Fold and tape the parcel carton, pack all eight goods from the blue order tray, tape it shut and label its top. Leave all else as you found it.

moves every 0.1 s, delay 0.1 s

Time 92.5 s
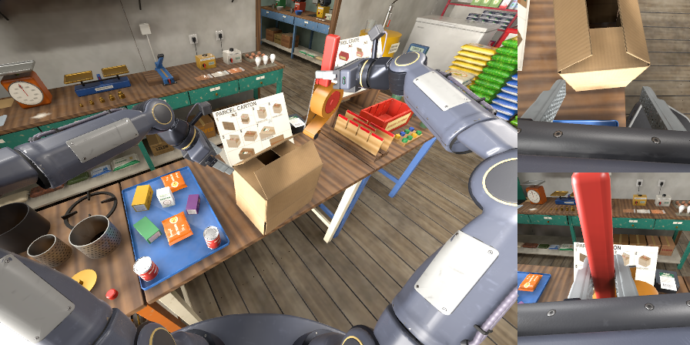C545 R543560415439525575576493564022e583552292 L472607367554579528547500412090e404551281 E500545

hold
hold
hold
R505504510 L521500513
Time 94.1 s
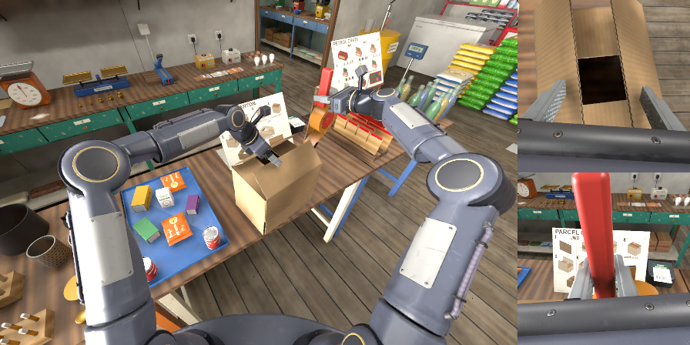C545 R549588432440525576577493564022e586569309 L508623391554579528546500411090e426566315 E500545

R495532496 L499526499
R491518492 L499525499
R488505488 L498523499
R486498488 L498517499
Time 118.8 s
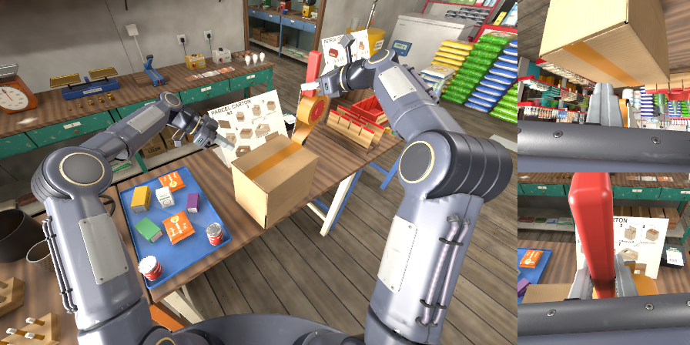C545 R534572420440543567572493569022e562551302 L475615393575566505494499600000e416569313 E500545

hold
R505503506505501495500 L504507502500499498500
R509508514509502490500 L507515505500499496500
R509515519509502490500 L509519507501498495500
R508520519507501493500 L509517508501498494500
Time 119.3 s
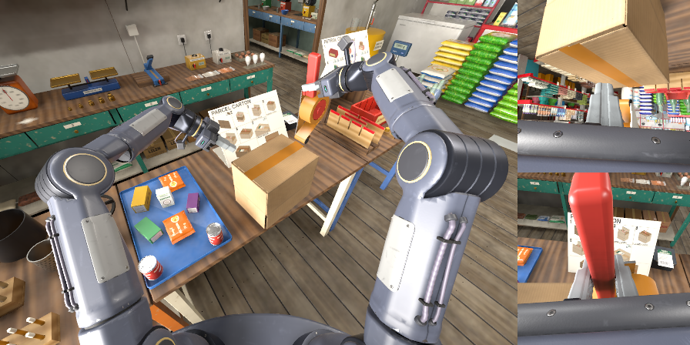C545 R535573422443543570573487567022e561552303 L476617394576565506493499600000e415571315 E500545

R509527518503500497500 L509517507501498494500
R511531518499500501500 L509517507501498495500
R512534517496500505500 L509517507501499495500
R513535515494500507500 L508519506500499495500
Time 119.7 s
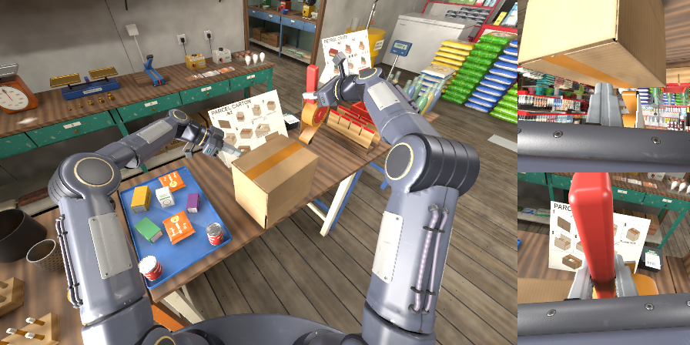C545 R540586432446542573572478566022e563559310 L480626398581558509490499599000e414576318 E500545

R509531509494500507500 L505519503500499497500
R505525503495501505500 L501517500
R500513497497501503500 L500512498
R496505494499500502500 L499508498
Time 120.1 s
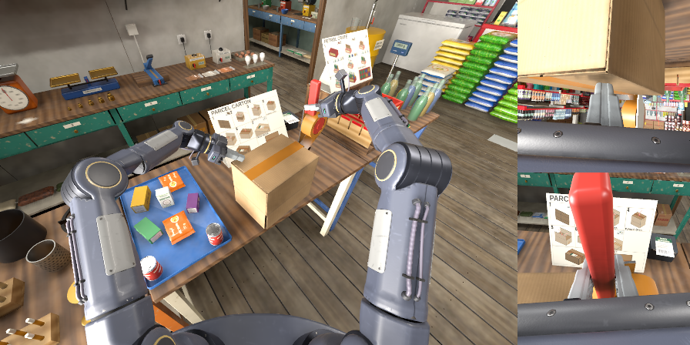C545 R543600437442543569574491567022e566569318 L482634400584554510489499599000e414582320 E500545

R493501492500500501500
R491500492
R491499493
R494498495
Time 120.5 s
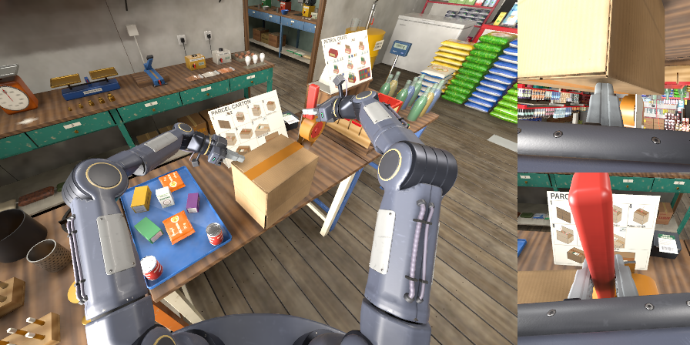C545 R542602435443543570574491566022e566567317 L482635401584553510489499599000e413583321 E500545

hold
hold
R496497496 L499509498
R495494495 L499510498
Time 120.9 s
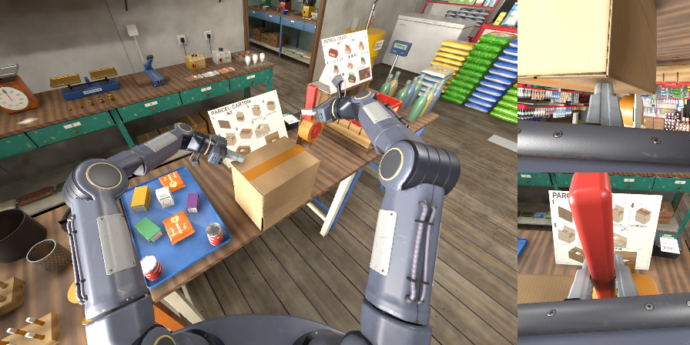C545 R541602435442543570574491567022e566566316 L482634401585552510489499599000e413583321 E500545

R495485496
R496476497 L499510498
R497470498 L499510498499500502500
R496471497
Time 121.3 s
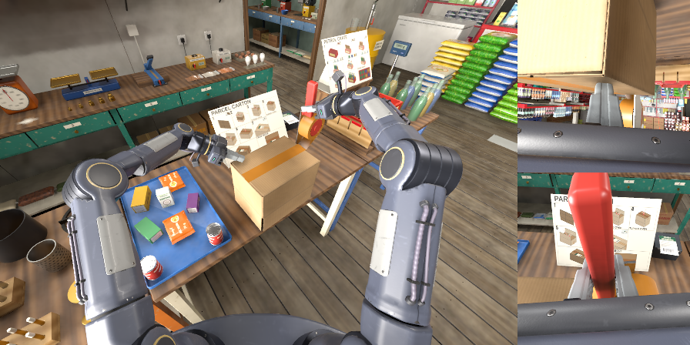C545 R540597434443543570574491567022e565565315 L482634401585552510489499599000e413583321 E500545

R495475496
R493482494
R490488491
R485494488e493490492
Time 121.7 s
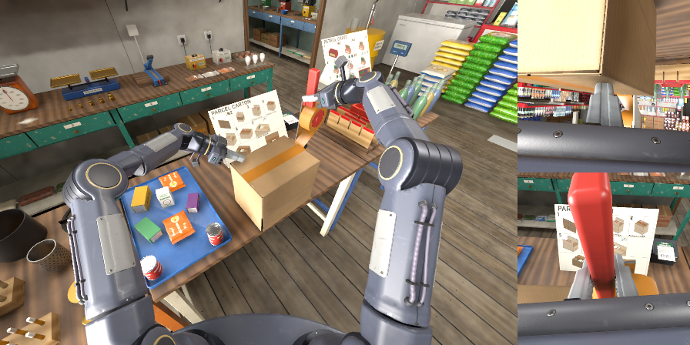C545 R539587433443543570574491567022e563563314 L482634401585552510489498599000e413583321 E500545

R478496481499499502500e492483485
R472501475499499500500
R471501473
R469501471501500497500
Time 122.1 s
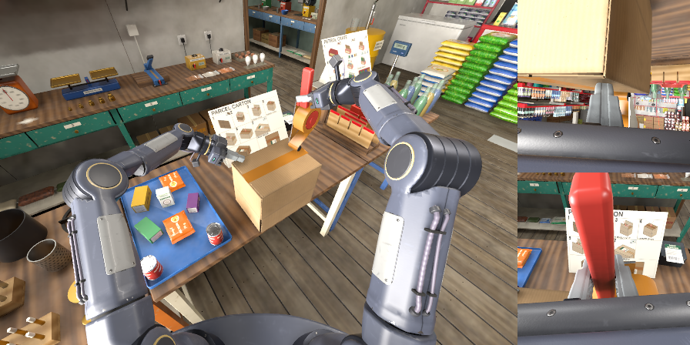C545 R531585426442542570574491567022e561555307 L482635401585552510489499599000e413583322 E500545

R460501463504500494500
R450501455507499491500
R444502450508499490500
R444503449509499489500
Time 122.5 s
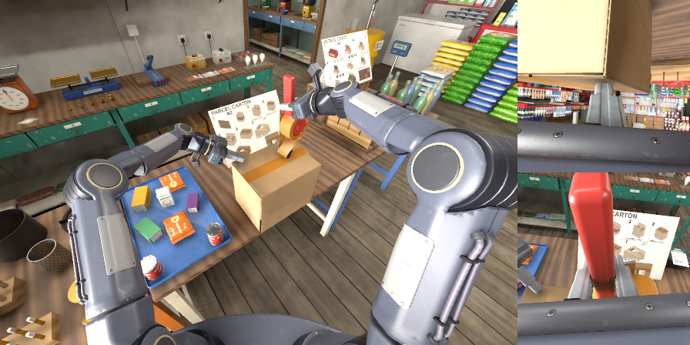C545 R515585412446542573573481566022e559545293 L482635401585552510489499599000e413583322 E500545

R446504450509500489500
R447506452509499490500
R449507456508499491500
R452507458507499491500
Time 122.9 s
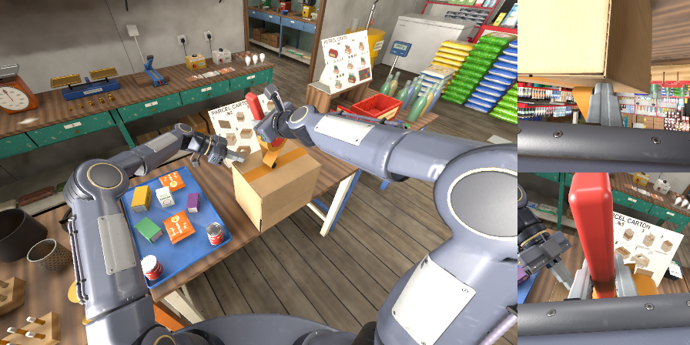C545 R492587391452539579568459561022e554538279 L482634401585552510489499599000e413584322 E500545

R451509457507500490500e455494469
R450510455508500490500e452498467
R452513457509500490500e449503466
R455515460509499489500e449508467
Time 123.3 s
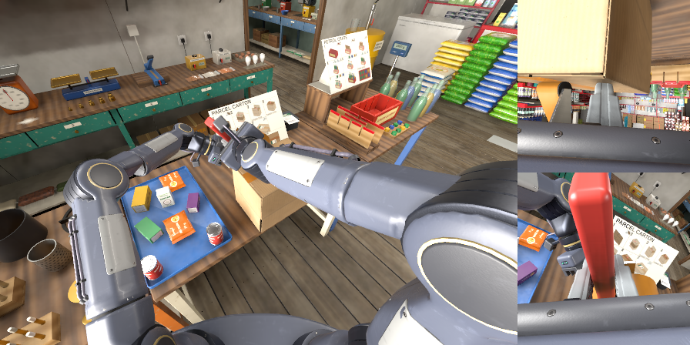C545 R472591372458535584560441554022e536535265 L482635401585552510489499599000e413584322 E500545

R461525465512500486500e449513474
R468535471515500483500e447519481
R476539479519500481500e447525490
R482543483519500479500e450527499
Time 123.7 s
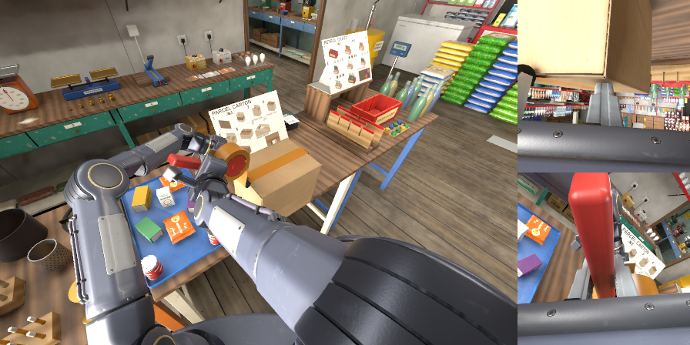C545 R457599359464528589548424544022e514540253 L483635401585552510489499599000e414584322 E500545

R494531494514500484500e468519508
R506515505e487508512
R511510509e493505511
R508515506e488509509
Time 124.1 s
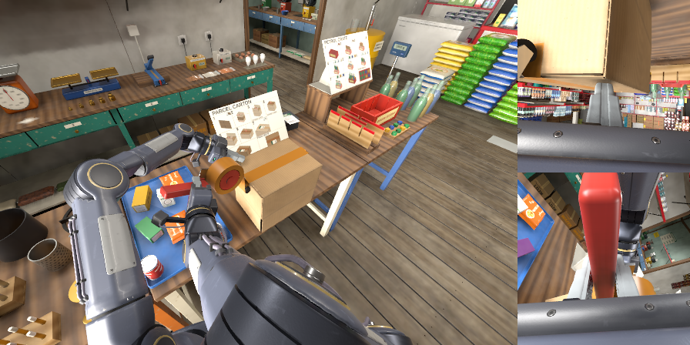C545 R451615353468517593529408527023e501548255 L483635401585552510489499599000e414584322 E500545

R504520504e484513508
R503520503e483514507
R504513503
R504505502
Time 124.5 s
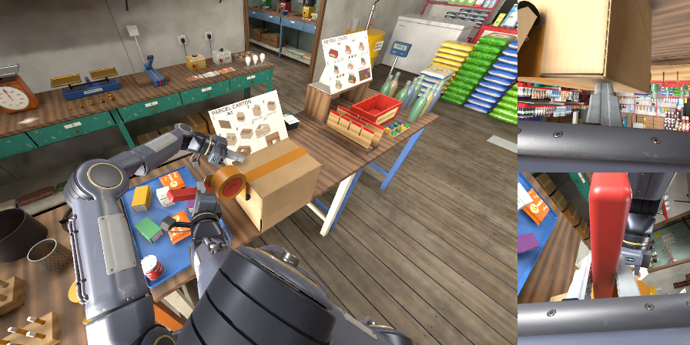C545 R452622354468518593530409527025e497551259 L483635401585552510489499599000e414584322 E500545

hold
hold
R512482511495500506500
R521466520487500515500
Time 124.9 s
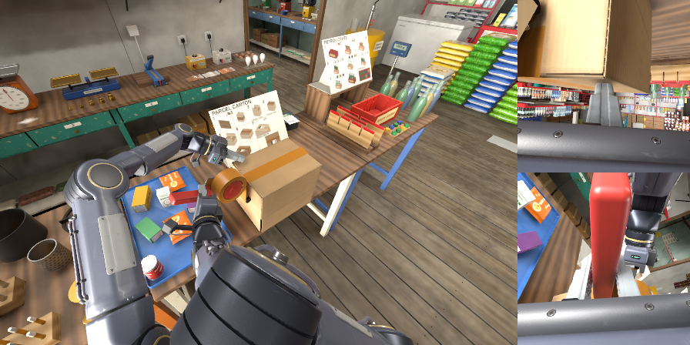C545 R452625354468518593530409527025e495552259 L483635401585552510489499599000e414584322 E500545

R528461525483500519500
R529465525483501519500
R524473521486501515500
R520480518490500511500
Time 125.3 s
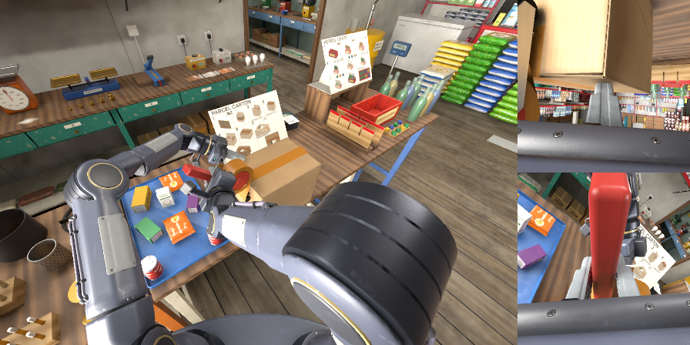C545 R461612363462531587552429548024e519540268 L483635401585552510489499599000e414584322 E500545

R514488512496500506500
hold
R504497503
hold
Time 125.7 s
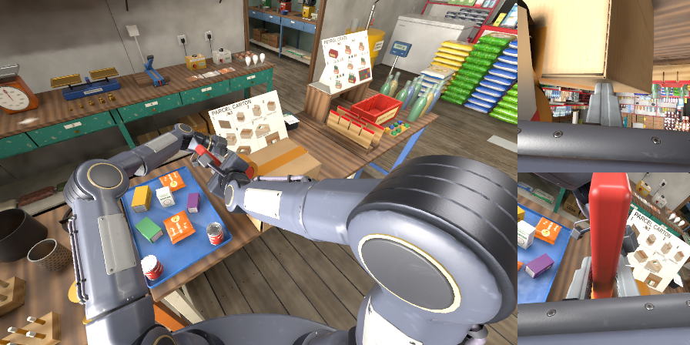C545 R465607367458535583560442555025e529537271 L482635401585552510489499599000e414584322 E500545

R503497502
R498497497
R491496491503500497500
R486492487
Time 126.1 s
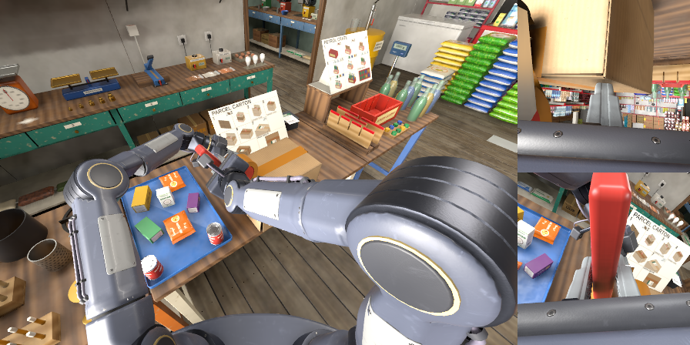C545 R465607366458535584560441554024e529537270 L482635401585552510489499599000e414584322 E500545

R486490487
R492492492
R498496497
hold
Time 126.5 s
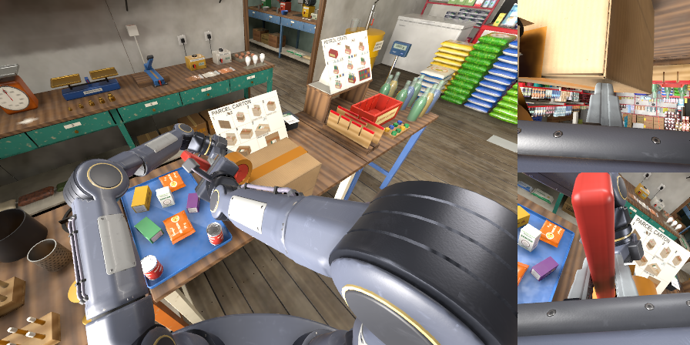C545 R460605362459534584558439553022e524537264 L482635401585552510489499599000e414584322 E500545

hold
hold
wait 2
R502499499
hold
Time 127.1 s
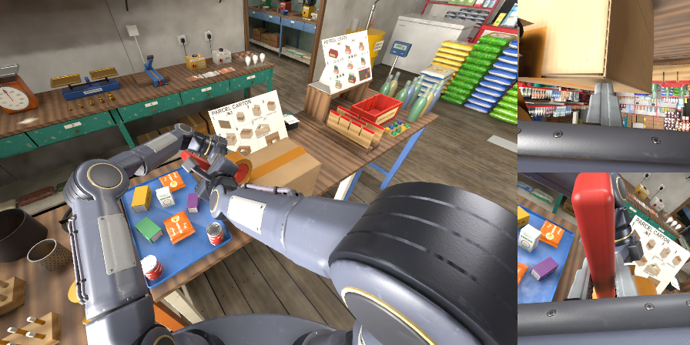C545 R460604362459534584559439553022e524537264 L482635401585552510489499599000e414584322 E500545

hold
hold
R493502492508500492500
R485506486514500485500
R483510484517500482500
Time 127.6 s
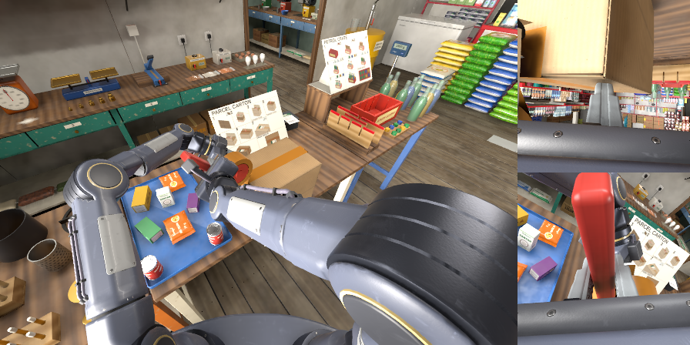C545 R459605361460533586556435551022e521538262 L482635401585552510489499599000e413584322 E500545

R488511488516500483500
R498509496511500488500
R506505503506500493500
R511505507502500497500
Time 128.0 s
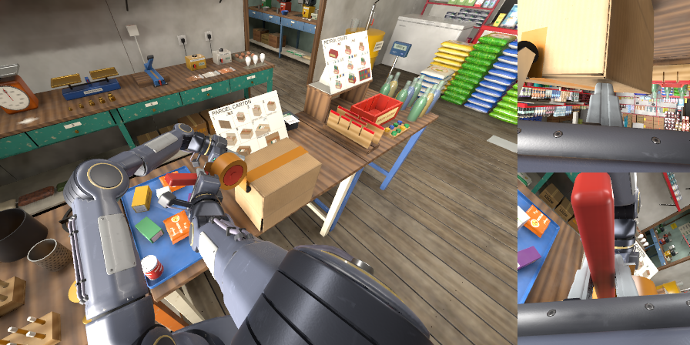C545 R454610356466523591540416536022e507544255 L483635401585552510489499599000e414584322 E500545

R511505508499500501500
R516498512494501506500
R521490516490501510500
R523487519489500512500
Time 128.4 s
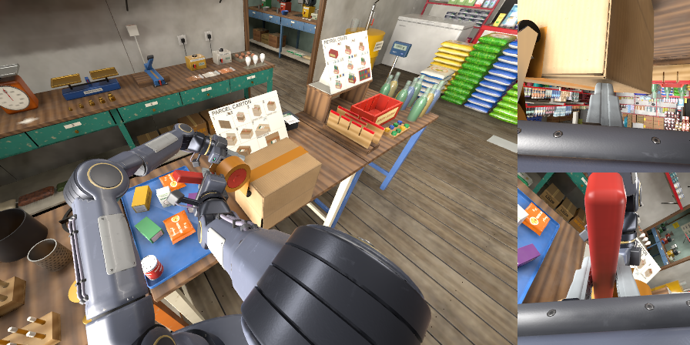C545 R456612358465524591542417538024e510542260 L483635401585552510489499599000e414584322 E500545

R522488518489500512500
R520490515491500510500
R516491512493500508500
R512496508
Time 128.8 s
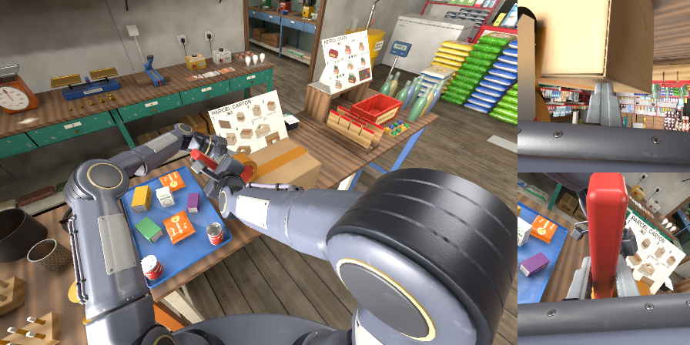C545 R464607365460533585557436551024e526538268 L483635401585552510489499599000e414584322 E500545

R508499504500500500500
hold
hold
R494493492502501497500 L497495503
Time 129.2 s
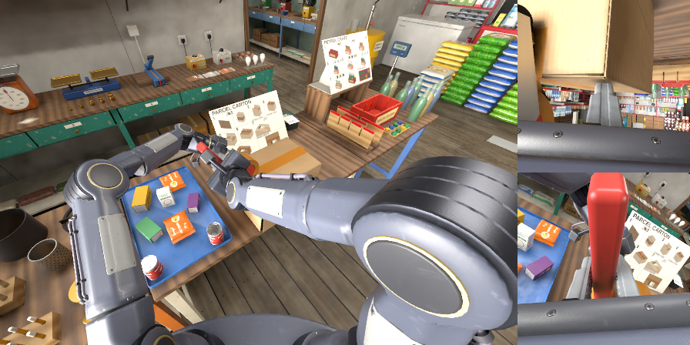C545 R466605368457535583560443555024e530537270 L483635401585552510489499599000e414584322 E500545

R484483483502501496500 L492481508
R484465483 L486470509
R496455492501500499500 L480469508
R509453505500500500500 L478471509
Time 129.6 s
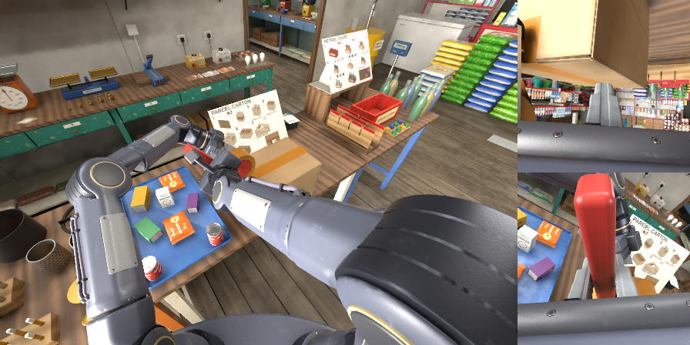C545 R462601363459536584559440554022e524537257 L480630403584553510489500599000e415582321 E500545

R525458521499500502500 L476469508
R542468535497500505500e525493522 L478472503499499500500
R554479545495500507500 L487484495496496500500
R556485547493500508500 L496497488494493500500
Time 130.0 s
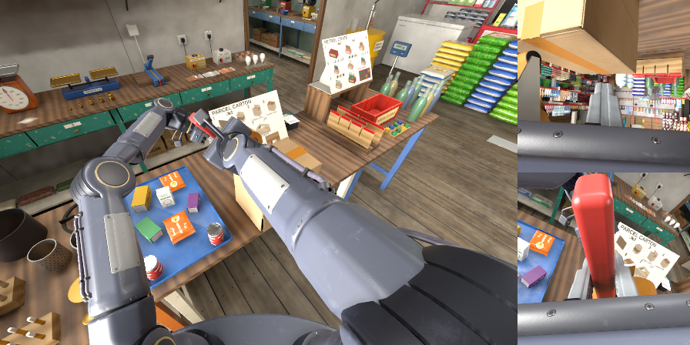C545 R470582371457537583561444556022e525536253 L469616407584554510488500599000e417583323 E500545

R556486547492501509500 L498502484493491501500
R552488539490504512500 L497502483492491501500
R545495520484511518500 L498502483492492500500
R536503503480517523500e489502503 L498502484493492500500
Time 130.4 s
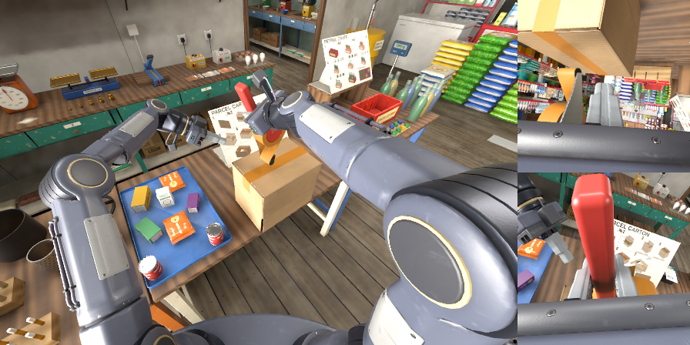C545 R492577390453541578569462562022e536536269 L467616401582555514477510597000e412574315 E500545

R530507495478519524500 L498501483493492500500
R529510495479520524500 L498501484493492500500
R531513497479522524500 L498503485493492500500
R530514497480522523500 L499502485493492500500e494491487
